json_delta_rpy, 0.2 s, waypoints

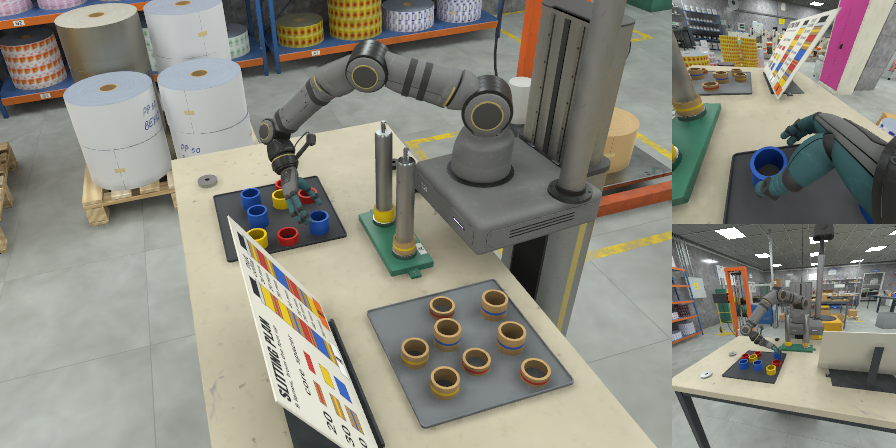R 424 -139 840, -48 40 -78, 64 77 0, 64, tips 13 0 105, 18 78 106, 4 77 105. Base. Camera 740 984 1646, -25 -77 -59, -93 35 -5

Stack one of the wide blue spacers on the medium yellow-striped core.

{"arm": {"position": {"x": -8.8, "y": 6.9, "z": -21.9}, "rotation": {"roll": 0.4, "pitch": -0.2, "yaw": 0.5}, "grip": 0.68, "thumb": {"thumb_x": 0.1, "thumb_y": 4.4, "thumb_z": 0.0}, "index": {"index_x": 0.0, "index_y": -4.5, "index_z": 0.0}, "middle": {"middle_x": 0.0, "middle_y": -8.0, "middle_z": 0.0}}, "base": {"forward": 0.8, "left": 0.4, "turn_left": 0.0}}
